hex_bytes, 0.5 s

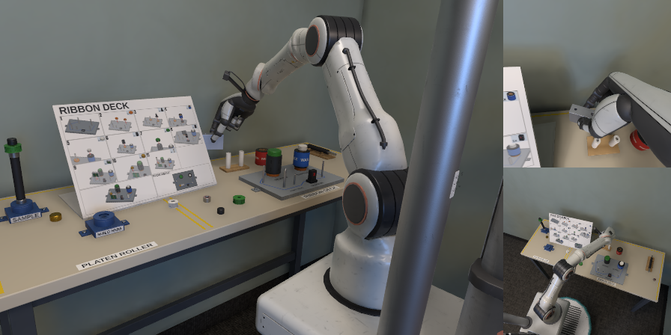R -118 330 1315, -46 88 -11, -25 -1 97, 8, tips 21 45 176, 23 86 178, 9 63 89, -14 60 80, -31 59 73. Base. Camera 450, 2 32 95, 100 -5 0

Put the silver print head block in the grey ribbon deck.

7EE6FF66E64F802B26FFF80D7FA80580080080080180D7F8800800800800800800800800800
